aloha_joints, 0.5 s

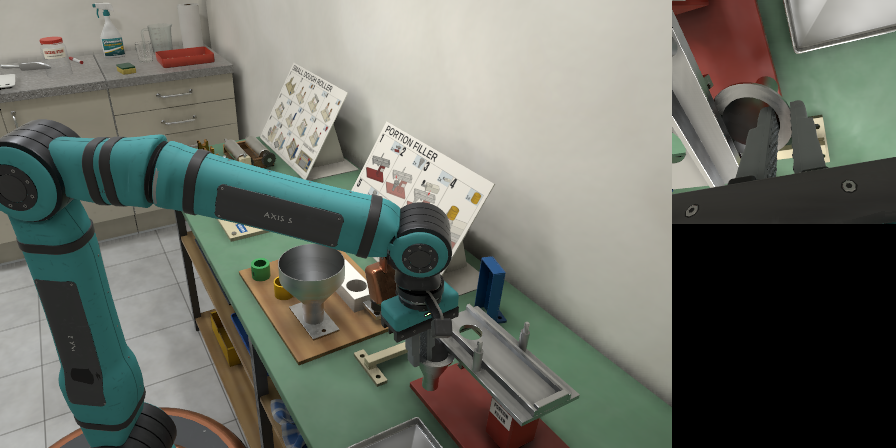R joints 10 -6 110 3 73 -124, 595 -83 130, 7 3 -100, -92 -39 -8, 12. Camera 431 -729 755, 4 86 -50, 100 -5 -1
[0.172, -0.112, 1.913, 0.048, 1.271, -2.161, 0.11]

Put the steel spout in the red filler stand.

[0.144, -0.072, 1.880, 0.049, 1.259, -2.134, 0.00]
